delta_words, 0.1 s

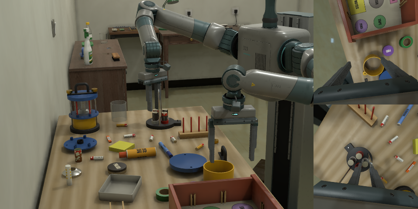R -29 600 1900, 0 100 0, -78 0 -62, 31. L 223 585 1308, -1 100 0, -100 -1 -7, 116. Base. Camera 688, -1 30 96, 100 3 0

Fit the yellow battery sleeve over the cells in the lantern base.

R left 44 up 26 away 22 cw 13 L left 25 up 7 away 32 cw 6 B500500500
